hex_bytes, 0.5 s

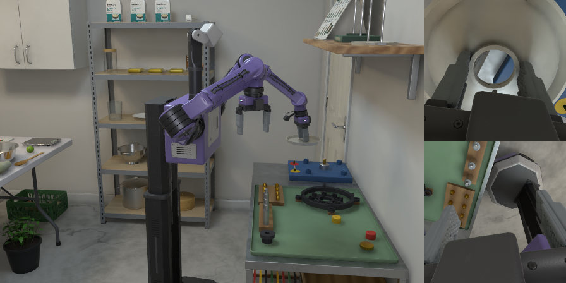R 145 347 1494, 0 100 0, -92 0 -39, 94. L 486 560 2216, 17 98 3, 17 0 -99, 59. Base. Camera 705, 0 25 97, 100 0 0

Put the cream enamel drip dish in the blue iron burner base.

8008008008008008000007FF7F58018008008007AF800800558
